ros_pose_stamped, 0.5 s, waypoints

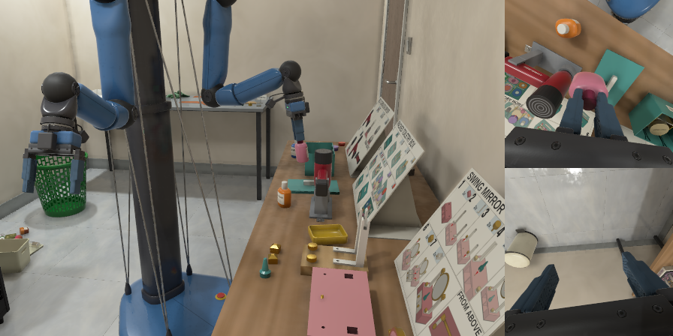R 325 -527 1012, 27 -34 -90, 76 65 -2, 94. L 358 299 977, 17 4 -99, -78 62 -11, 21. Base. Camera 1242 -835 1336, -67 68 -31, 72 70 -1
right_pose: {position: {x: 0.3251, y: -0.5270, z: 1.0117}, orientation: {x: 0.404, y: 0.888, z: -0.101, w: 0.198}}
right_gripper: {position: 0.0940}
left_pose: {position: {x: 0.3575, y: 0.2986, z: 0.9773}, orientation: {x: -0.437, y: 0.895, z: -0.017, w: 0.085}}
left_gripper: {position: 0.0208}
base: {forward: 0.0000, left: 0.0000, turn_left: 0.000}

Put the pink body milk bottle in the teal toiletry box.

right_pose: {position: {x: 0.3254, y: -0.5270, z: 1.0115}, orientation: {x: 0.404, y: 0.888, z: -0.101, w: 0.198}}
left_pose: {position: {x: 0.2713, y: 0.4787, z: 0.9834}, orientation: {x: -0.358, y: 0.932, z: 0.021, w: 0.047}}
left_gripper: {position: 0.0000}
base: {forward: 0.0001, left: -0.0001, turn_left: 0.000}
